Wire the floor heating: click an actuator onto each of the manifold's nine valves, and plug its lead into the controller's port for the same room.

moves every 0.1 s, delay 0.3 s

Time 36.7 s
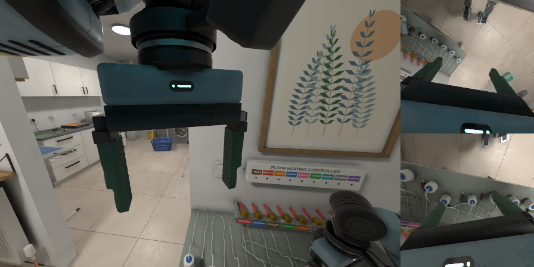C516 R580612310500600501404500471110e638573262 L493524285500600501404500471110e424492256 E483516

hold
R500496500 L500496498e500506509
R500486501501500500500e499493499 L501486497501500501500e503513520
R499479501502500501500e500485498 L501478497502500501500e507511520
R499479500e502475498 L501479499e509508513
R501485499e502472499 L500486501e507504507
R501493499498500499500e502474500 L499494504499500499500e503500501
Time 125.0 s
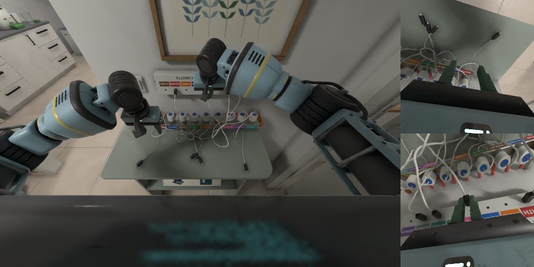C551 R505587380500590543400500499013e568550314 L450600339500598520400500499049e385567292 E500551

hold
R500499507498500500500
R499498517496501500500
R499498520497501500500
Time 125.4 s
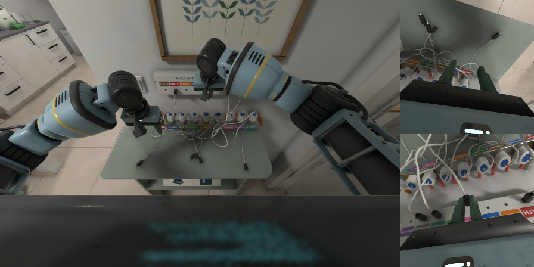C551 R505587380499590543400500499013e568550314 L450600339500598520400500499049e385567292 E500551

R500499517499500500500
R501500515
R500501517
R500501515
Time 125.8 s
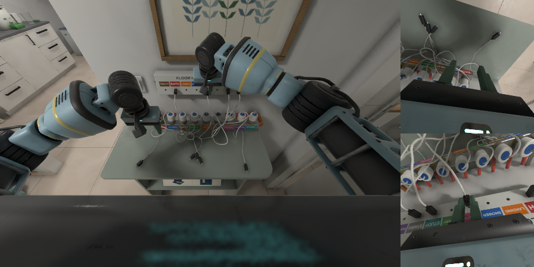C551 R505586386500592539400500500013e563549314 L450600339500598520400500499049e385567292 E500551

R501501513
hold
hold
R500501506
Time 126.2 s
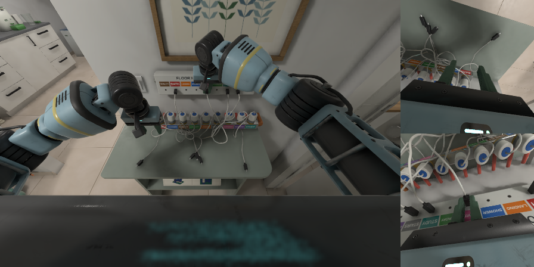C550 R505586390500593537400500499012e557547316 L450599340500598520400500499049e385567294 E500551

R500500500
R500500499
hold
R499500499
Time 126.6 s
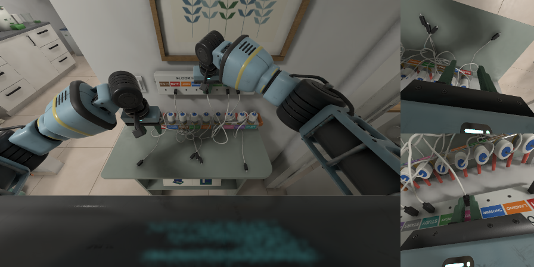C550 R505586389500592538400500500012e559548315 L450600339500598520400500499049e385567293 E500551

hold
R500500499500500500515 L497500500
L482500499
L466500499
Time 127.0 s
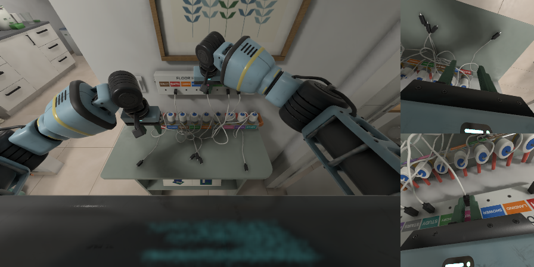C551 R505586388500592540400500500012e561548314 L450600339500598520400500499049e385567292 E500551

L461500499
R499498499 L465500500
R500488495500499500500e504491500 L479500500
R500479490499497500500e508487500
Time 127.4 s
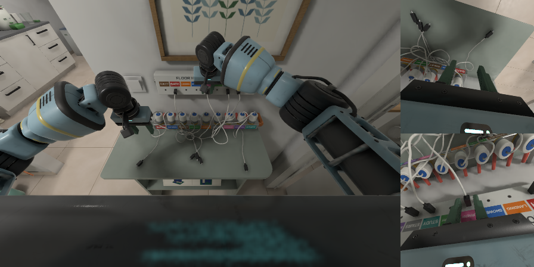C551 R505586388500592540400500499027e561548314 L440600339500598519400500499049e379566288 E500551

R498482488499491501500
R495493486498482502505
R491501482497472502500 L500500501
R488507477496464501500
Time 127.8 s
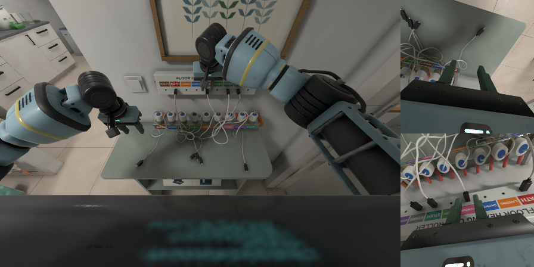C551 R505580385498592539400500495027e563545314 L433600339500598520400500499049e373565282 E500551

R487513474495460501500
R487517473495460501500
R489520473495460500500
R490522473495460500500e499510499
